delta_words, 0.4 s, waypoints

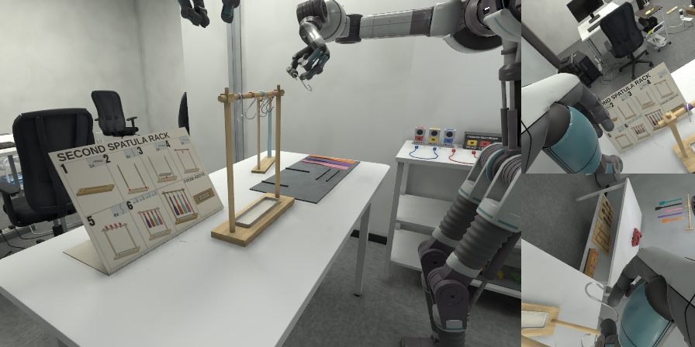R 106 -1 931, -60 76 -25, 51 12 -85, 10, tips 24 35 134, 26 77 136, 9 54 82. L -85 -112 608, 2 100 -1, 86 -2 -51, 38, tips 21 -29 153, 29 -87 154, 6 -87 154. Base. Camera 420, 0 30 95, 100 1 0

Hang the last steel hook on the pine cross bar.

R left 10 up 8 near 15 tipnear 2 ccw 17 tipleft 6 close 10t500503499i501496498m500500500 L right 1 up 1 open 1t500500500i500500500m500500500 B500500500
